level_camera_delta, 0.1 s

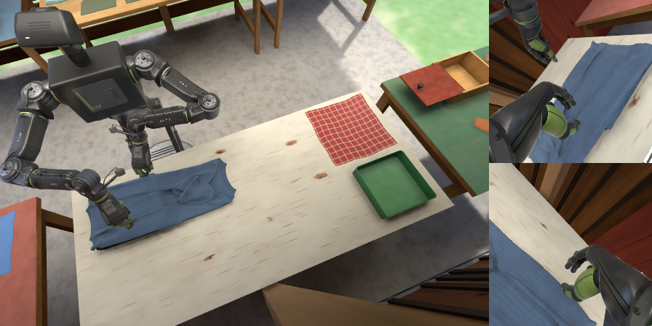R -490 935 221, 1 100 1, 57 0 -82, 29, tips 15 25 124, 24 69 126, 6 69 125, -10 40 65, -21 39 60. L -475 957 441, 0 100 0, 8 0 100, 30, tips 15 -24 124, 24 -69 125, 7 -69 126, -10 -40 66, -21 -39 60. Base. Camera 1138, -4 90 43, 100 4 0

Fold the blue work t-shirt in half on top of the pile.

R500500500t500500500i500500500m500500501r500500500l500500500 L500499500500500500501t500500500i500500500m500500500r500500499l500500500 B500501500
